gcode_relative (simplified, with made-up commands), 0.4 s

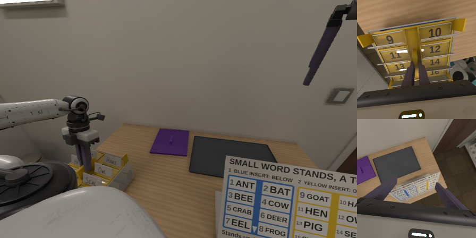R 562 36 521, 40 6 -91, 14 -99 0, 128. L 87 598 150, -19 -11 -97, 50 -87 0, 12. Base. Camera 130 69 589, 57 65 -50, 75 -66 0

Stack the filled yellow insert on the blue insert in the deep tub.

T2 G91 G1 X0.3 Y-0.7 Z-7.7 A0.0 B0.0 C0.0 S0.0
